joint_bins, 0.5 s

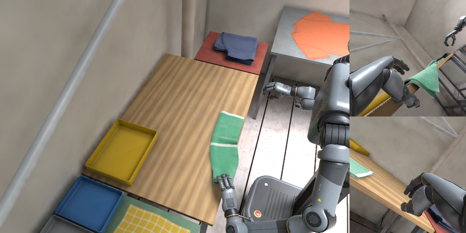R joints -57 11 -3 123 -31 13 40, 343 -318 78, 64 1 -77, 77 2 64, 23, tips 17 27 124, 25 67 124, 6 67 125, -14 67 121. L joints -15 47 -25 66 -11 77 37, 381 319 7, 49 -70 -52, -30 43 -85, 81, tips 17 2 124, 28 -96 125, 6 -96 125, -17 -95 121. Torso joints 711. Base. Camera 326 991 1234, 29 -59 -75, -90 -43 0

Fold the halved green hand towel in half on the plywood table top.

128 128 128 128 128 128 128 62 128 128 128 128 128 128 128 128 128 128 128 128 134 124 124 119 127 133 126 216 128 128 128 128 128 128 128 128 128 128 128 128 128 128 128 128
